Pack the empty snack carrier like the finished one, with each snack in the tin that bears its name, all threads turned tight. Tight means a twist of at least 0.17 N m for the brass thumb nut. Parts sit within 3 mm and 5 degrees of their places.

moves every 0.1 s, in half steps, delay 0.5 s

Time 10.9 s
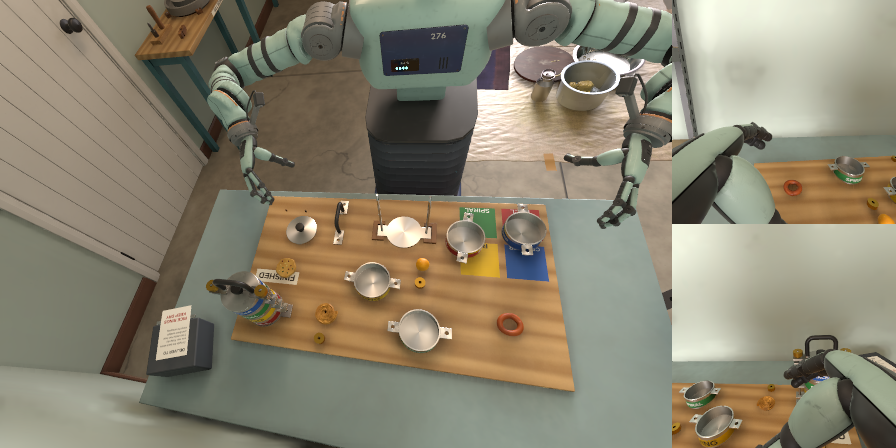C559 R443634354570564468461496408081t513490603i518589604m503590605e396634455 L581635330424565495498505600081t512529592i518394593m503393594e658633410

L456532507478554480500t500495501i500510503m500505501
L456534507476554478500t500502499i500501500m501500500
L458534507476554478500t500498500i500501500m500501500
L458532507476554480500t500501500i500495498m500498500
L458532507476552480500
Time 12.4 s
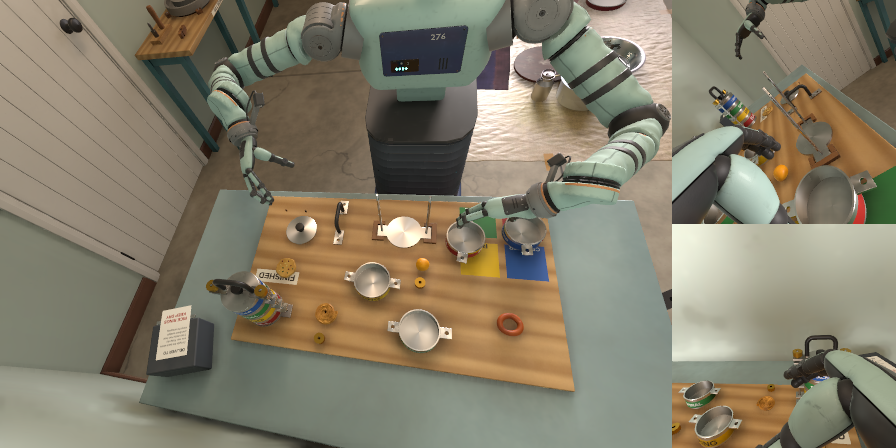C559 R443634354570564468461496408081t513490603i518589604m503590605e396634455 L549665335488599511599512499081t512516600i518405601m504404602e629648375

L500498502
L502498502
hold
hold
hold
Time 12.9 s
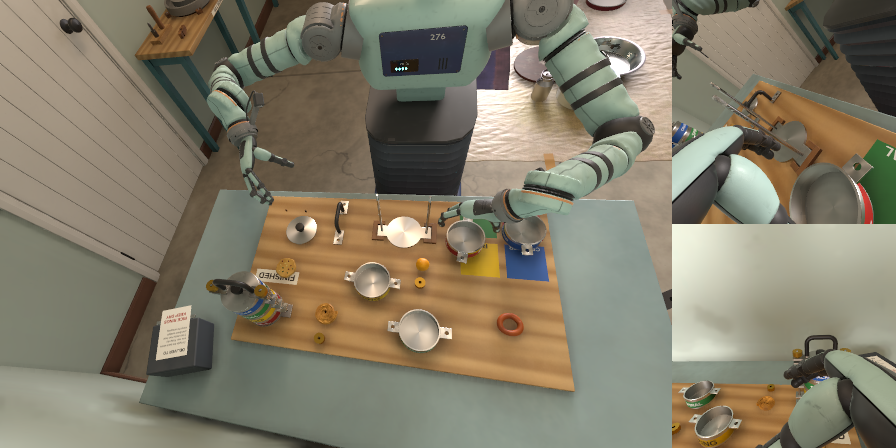C559 R443634354570564468461496408081t513490603i518589604m503590605e396634455 L543670336500600500595500470081t512516600i518405601m504404602e619648369

L504498500
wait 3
L502516504
L502536506
L500542504
L500540502500502498500e486528514
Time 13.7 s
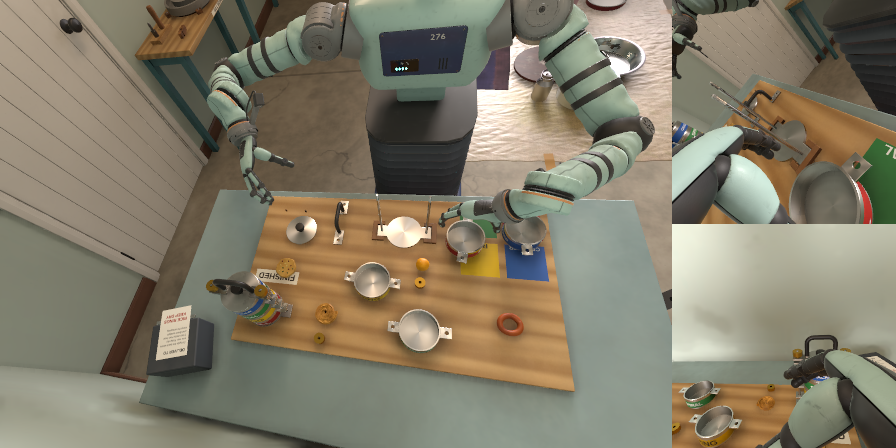C559 R443634354570564468461496408081t513490603i518589604m503590605e396634455 L543671336500600500595500470081t512516600i518405601m504404602e619648369

L502536502
L502530502500500500500t500496502i500502501m500503502
L502516502t500491504i500507504m500509503
Lt500487504i500511505m500513503
Lt500488502i500512503m500512501
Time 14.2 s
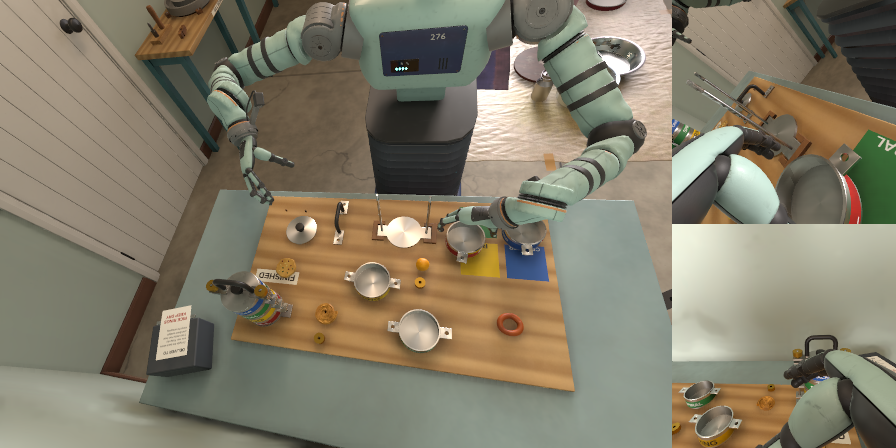C559 R443634354570564468461496408081t513490603i518589604m503590605e396634455 L543679337500600500595500470081t512516600i518405601m504404602e619652371

Lt500497500m500501500
L500498502t500496501i500501500m500501500
Lt500487503i500502501m500504501
L502500502t501480504i500507503m500507501
L502500502t501482503
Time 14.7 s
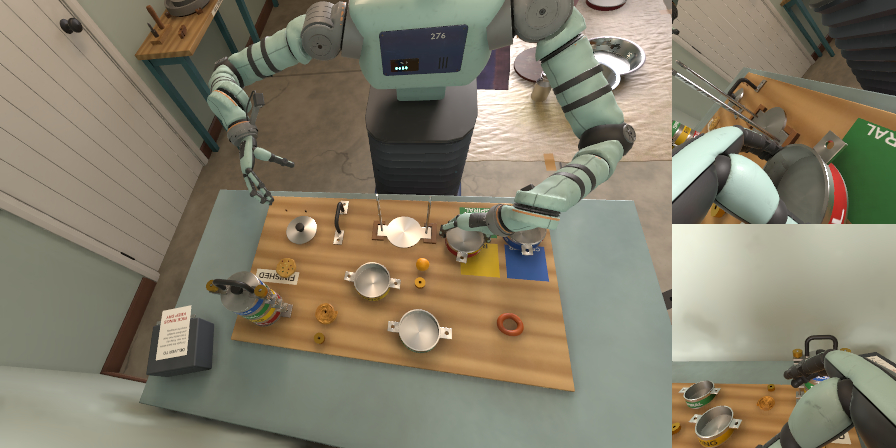C559 R443634354570564468461496408081t513490603i518589604m503590605e396634455 L543684337500600500595500470081t512508604i518412604m504413605e617656373

L502502502t501478503i499516503m500514500
Lm500513500
L502504502
L502506500i499514502
hold
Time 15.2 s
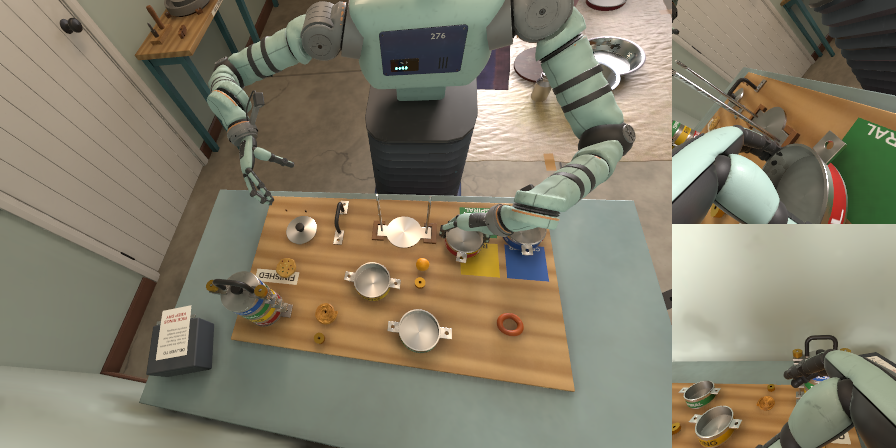C559 R443634354570564468461496408081t513490603i518589604m503590605e396634455 L543684337500600500595500470081t513507604i518412605m503413605e617656373

hold
hold
L504486500
L504466502
L502446502500496500500
L502430502500492500500t499476503i500511502m501511500
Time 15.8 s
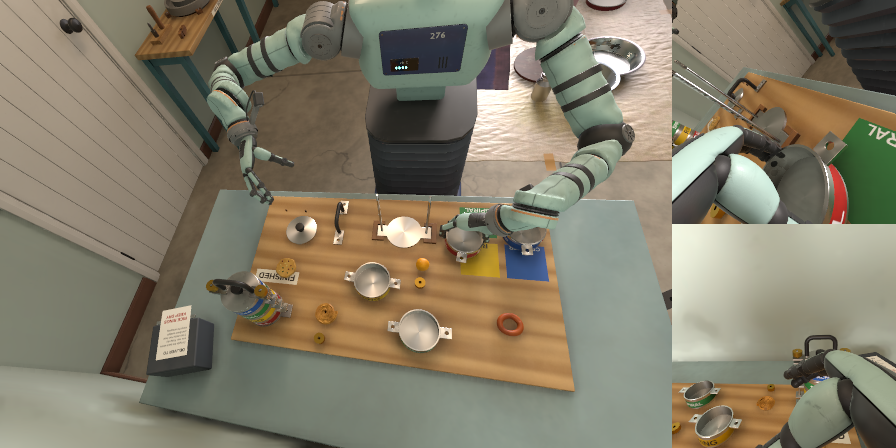C559 R443634354570564468461496408081t513490603i518589604m503590605e396634455 L543684337500600500595500470080t513508604i518416605m503415605e617656373

L500412504500488502500
L500396502500486502500e509448474
L500392502500484500500e507442474
L498396502500482500500e506438476
L494406504500478500500
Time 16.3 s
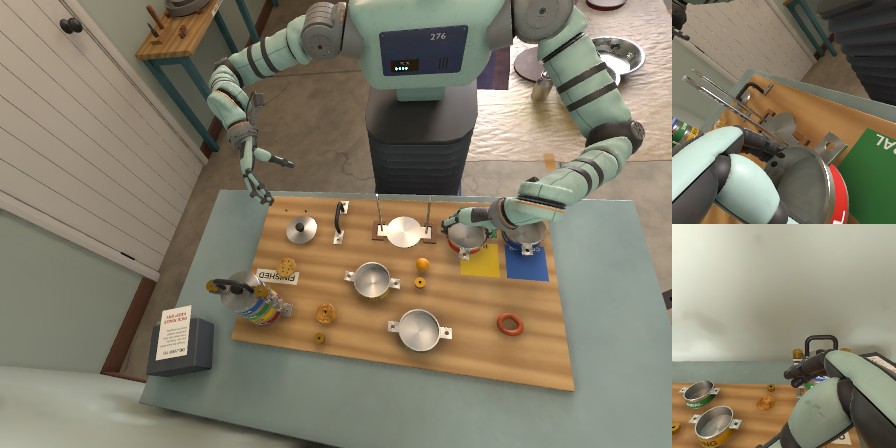C559 R443634354570564468461496408081t513490603i518589604m503590605e396634455 L543676336501600500596499472080t513508604i518416605m503415605e619652371

L488420506500474500500
L482436506500468500500
L476450506500462502500
L470464509500458502500
L464476511500452500500
